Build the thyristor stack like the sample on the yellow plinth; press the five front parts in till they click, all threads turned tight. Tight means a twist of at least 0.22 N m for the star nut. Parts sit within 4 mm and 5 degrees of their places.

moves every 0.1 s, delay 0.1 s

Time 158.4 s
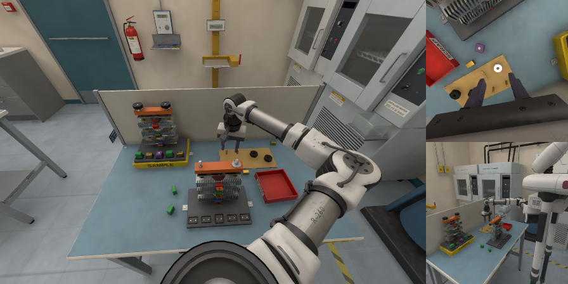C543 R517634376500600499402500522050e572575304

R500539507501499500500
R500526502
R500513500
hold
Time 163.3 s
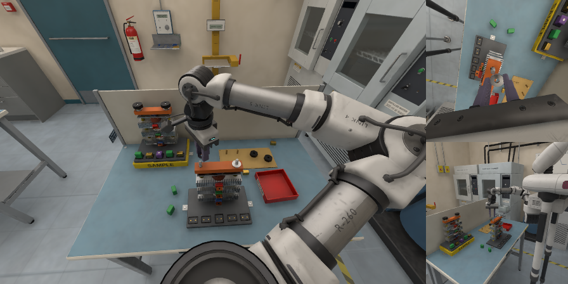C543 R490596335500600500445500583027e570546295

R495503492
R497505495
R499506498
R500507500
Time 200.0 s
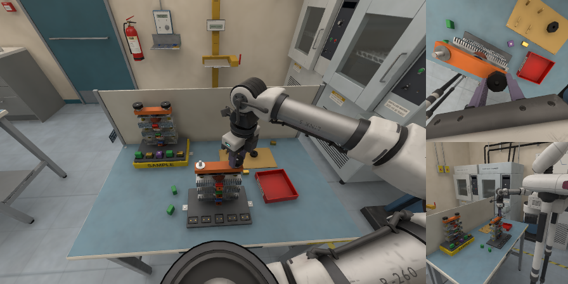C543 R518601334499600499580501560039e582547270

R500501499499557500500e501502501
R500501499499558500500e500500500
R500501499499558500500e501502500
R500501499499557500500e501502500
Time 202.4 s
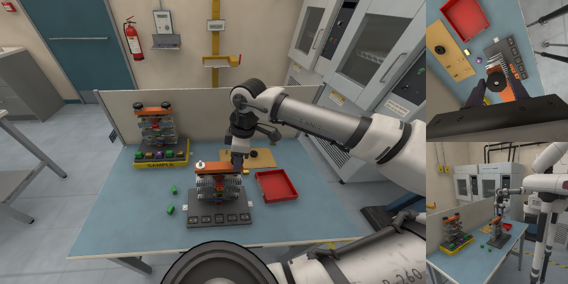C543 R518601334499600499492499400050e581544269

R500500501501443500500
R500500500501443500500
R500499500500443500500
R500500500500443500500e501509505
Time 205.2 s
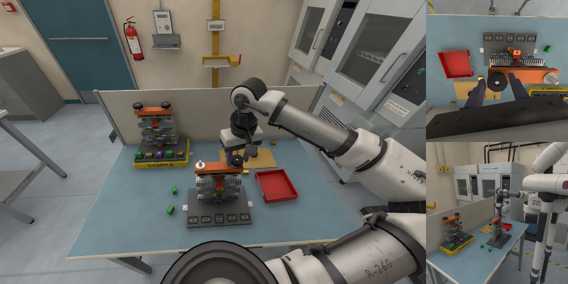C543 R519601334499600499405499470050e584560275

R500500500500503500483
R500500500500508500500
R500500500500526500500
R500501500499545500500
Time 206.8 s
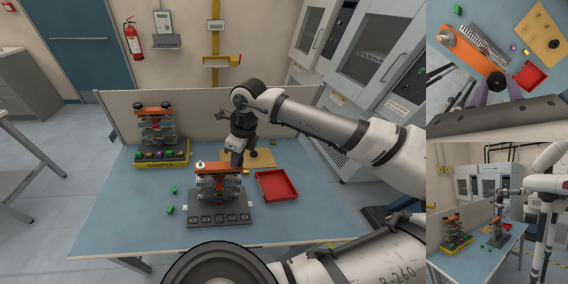C544 R518601334500600500561501579037e582548270

R500500499499547501500e500501501
R500500499499538500500e500501501
R500500499499531501500
R500500499499526501500e499499500
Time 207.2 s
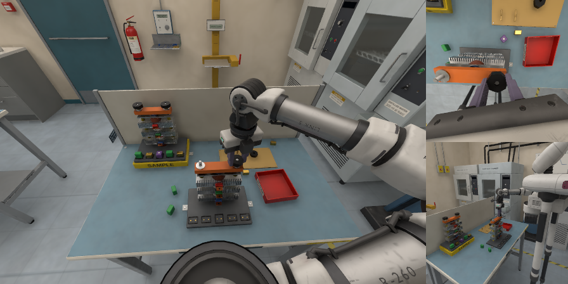C544 R518601334499600499596501527037e582547270

R500500499499518500500e502506503
R500500500499511500500e503509504
R500500499499508500500
R500500499499508500500
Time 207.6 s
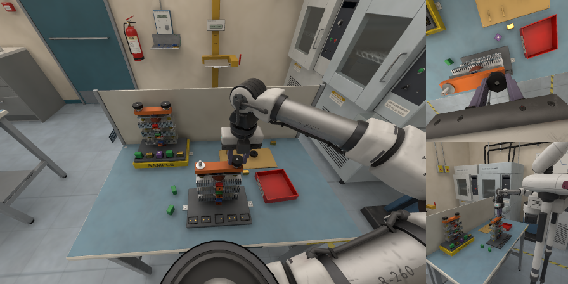C543 R518601334499600499600501502037e582548270

R500500499499508500500
R500500499499509500500
R500500499500515500500
R500500500500521500500e500500500
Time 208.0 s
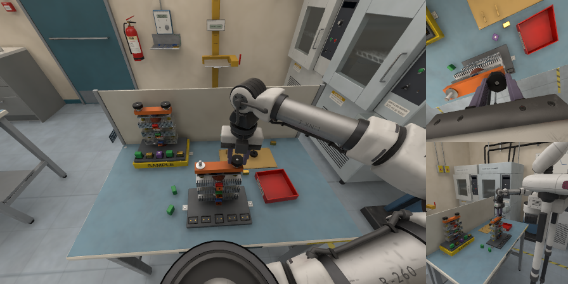C543 R518601334499600499599501488037e581547270

R500500500499524500500e503508503
R500500500499524500500
R500500499499524500500
R500500499500525500500e500500499
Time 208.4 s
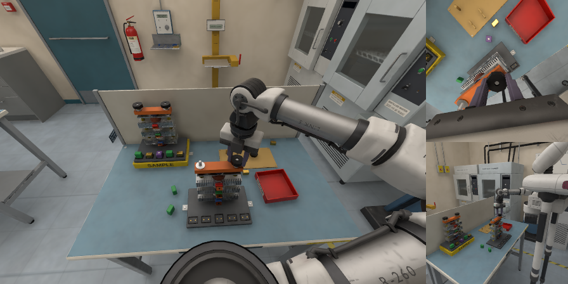C543 R518601334499600499589500455037e581547270

R500500499499525500500e503508503
R500500500499524500500
R500500500500524500500e499499500
R500499500499523500500e502508503
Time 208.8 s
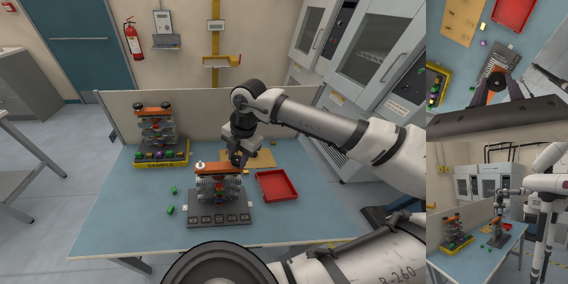C543 R518602334499600499568500426037e582547270

R500499499499518500500
R500500500500498500500e499498500
hold
hold
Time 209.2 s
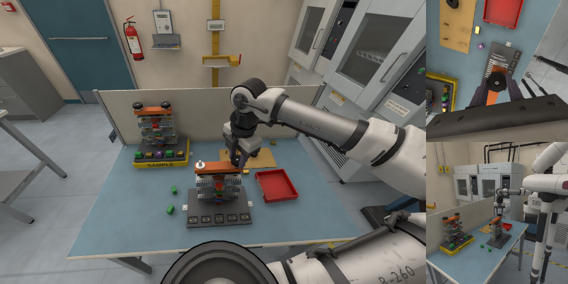C543 R518601334499600499558500419037e582548270

hold
hold
R500500500500505500500
R500500500500511500500
R500500500500512500500
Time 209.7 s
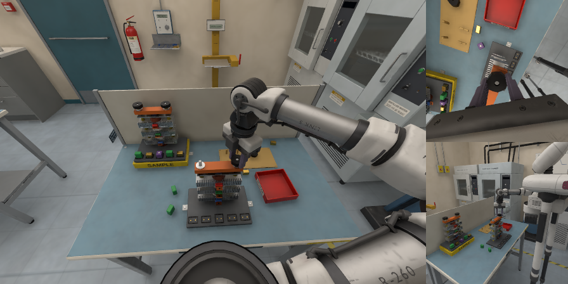C543 R518601334499600499557500418037e582548270

R500500500500509500500
R500500500500506500500
R500500500500505500500
hold
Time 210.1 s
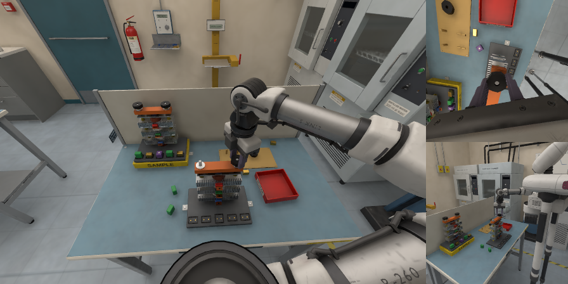C543 R518601334499600499546500411037e581546269

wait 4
R500500500500501500513
R500499500
hold
hold
hold
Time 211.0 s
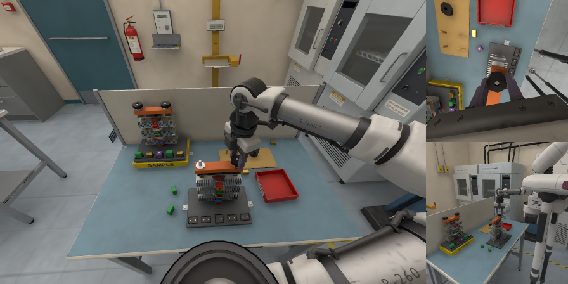C543 R518601334499600499544499410037e581545269

hold
hold
hold
R500489500500500500511e501505503
R501477502500499500500e500502504
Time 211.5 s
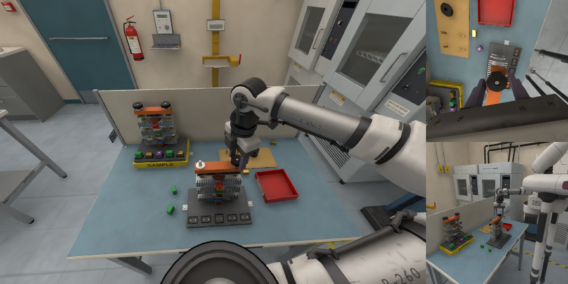C543 R518601334499600499544499410050e581545269

R504469507500494500500e498497505
R507470514500487500500
R512487524500477500500
R518507533501469500500
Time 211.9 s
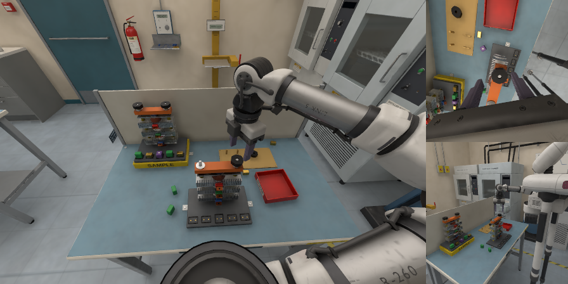C543 R520590337499600499552500414061e580545271

R522524539501464500500
R524534541501462499500
R524538542501461499500
R525539543502460499500
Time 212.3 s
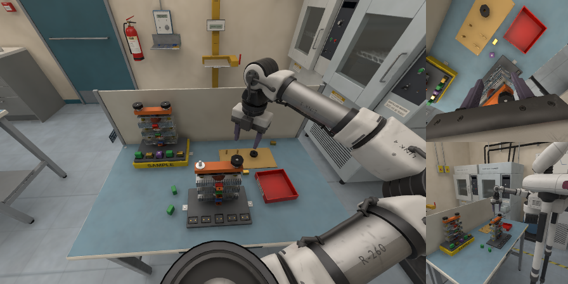C543 R529598352499600498587500450061e581556281

R525539543502460499500
R525539543502460499500
R524538544502460499500
R525538544502460499500
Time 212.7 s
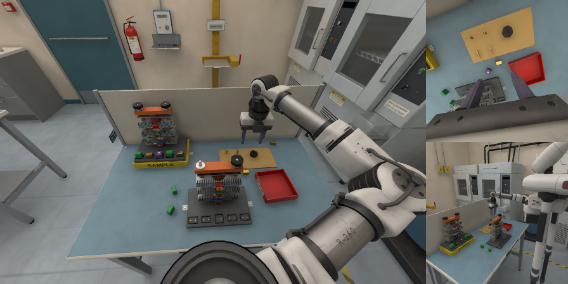C543 R539615370499600499600501507061e579569290

R525540543501460498500
R524542542501462498500
R519545534502470499500
R514547524502479499500
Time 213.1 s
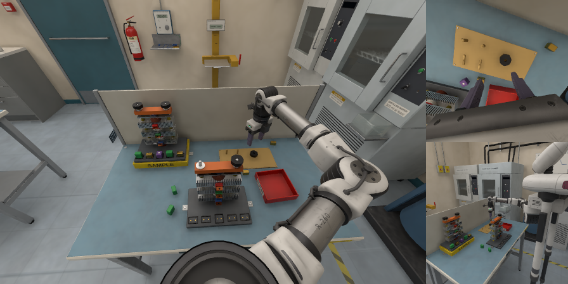C543 R549632388500600499580501560061e574577301

R508539513501488499500
R503527505
R501513502
R500504500501500500500
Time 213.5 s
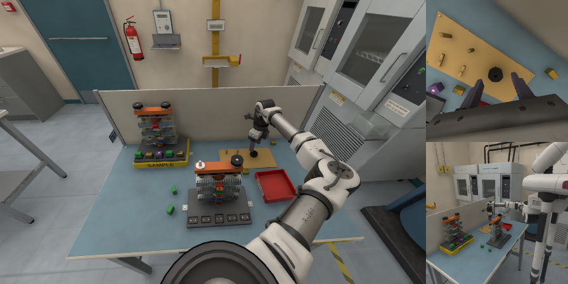C544 R553648394500600499566501575061e570585305

hold
hold
hold
R500505497
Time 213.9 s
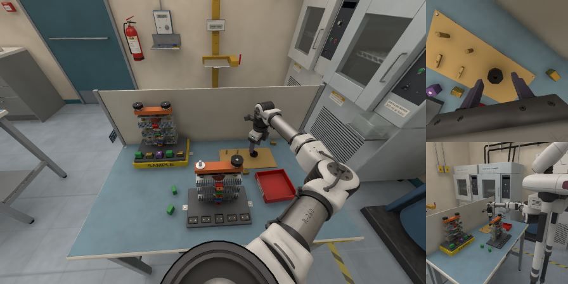C543 R553649394500600500566500575061e570585305

R501510494
R501514494
R501514496
R500514498
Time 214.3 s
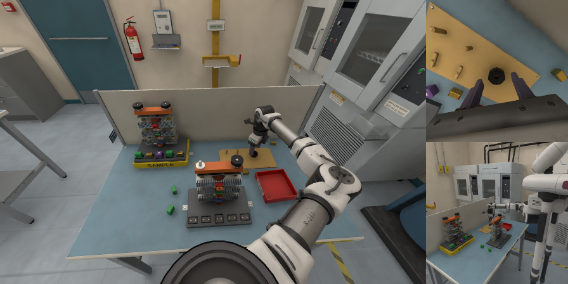C543 R553654392500600500566500575061e571587304

R500513500
R500512500
R500510500
hold
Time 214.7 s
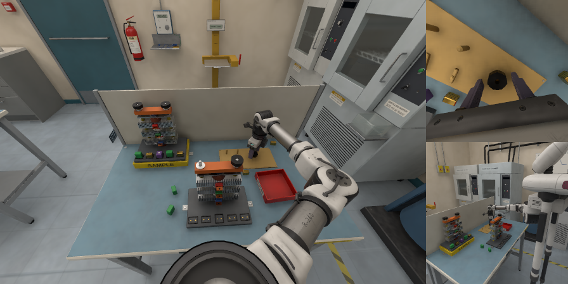C543 R553659392500600500566500575061e571590303

hold
R500500500
hold
R500500500500501500467
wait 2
